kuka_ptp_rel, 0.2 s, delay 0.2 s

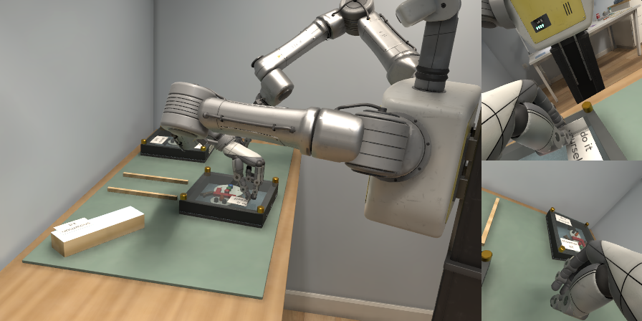R joints 114 64 -125 109 -114 47 -87, 619 -256 120, 0 1 -100, 97 -22 0, 5, tips 17 40 134, 25 61 135, 7 62 136, -11 43 72. L joints 89 27 -103 75 -35 86 70, 459 -12 72, -22 13 -97, 94 30 -18, 0, tips 18 -45 134, 18 -59 137, 7 -48 68, -11 -47 60. Torso joints 653. Base. Camera -94 1113 635, 43 -83 -35, -87 -48 6

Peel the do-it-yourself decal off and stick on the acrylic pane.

R: PTP_REL {A1 0.02, A2 0.02, A3 0.00, A4 0.06, A5 -0.03, A6 0.03, A7 0.04}
R: GRIP(5.5)
L: PTP_REL {A1 -0.16, A2 -0.07, A3 -0.08, A4 -0.37, A5 -0.09, A6 0.13, A7 -0.28}
L: SET_thumb({thumb_x -1.2, thumb_y 5.0, thumb_z 0.0})
L: SET_index({index_x -1.0, index_y -6.2, index_z 0.0})
L: SET_middle({middle_x 0.0, middle_y -0.2, middle_z 1.4})
